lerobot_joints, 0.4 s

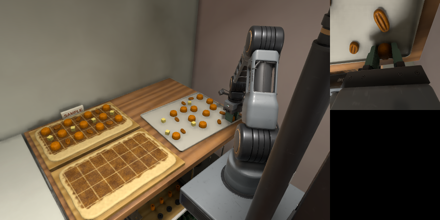R joints 50 30 115 -1 35 -46, 324 -314 19, -1 0 -100, -5 -100 0, 32. Torso joints 487. Base. Camera -134 545 670, 62 -55 -56, -66 -75 1
{"j1.pos": 49.7, "j2.pos": 30.3, "j3.pos": 114.9, "j4.pos": -0.6, "j5.pos": 34.9, "j6.pos": -46.4, "grip.pos": 34, "t1.pos": 487.2, "forward.pos": 0.0, "left.pos": 0.0, "turn_left.pos": 0.0}

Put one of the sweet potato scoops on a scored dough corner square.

{"j1.pos": 48.4, "j2.pos": 25.5, "j3.pos": 116.7, "j4.pos": -0.6, "j5.pos": 37.9, "j6.pos": -45.6, "grip.pos": 33, "t1.pos": 487.2, "forward.pos": 0.0, "left.pos": 0.0, "turn_left.pos": 0.0}
